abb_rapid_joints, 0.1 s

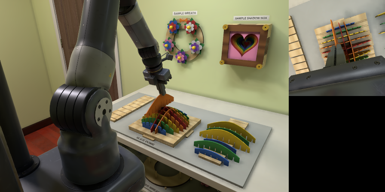R joints -16 34 99 -14 27 27, 532 113 170, 37 -1 -93, 1 -100 1, 2. Torso joints 575. Base. Camera -180 -404 518, 69 61 -38, 64 -76 -5
MoveAbsJ [-16.3,33.9,99.1,-14.2,26.6,27.3], vmax, fine, tool0;
g_MoveTo 2.2;
Set_torso [574.8];
Set_base [0.0,0.0,0.0];

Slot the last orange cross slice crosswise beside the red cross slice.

MoveAbsJ [-16.2,36.2,99.7,-15.7,23.7,28.9], vmax, fine, tool0;
g_MoveTo 0.4;
Set_base [0.0,0.2,0.0];
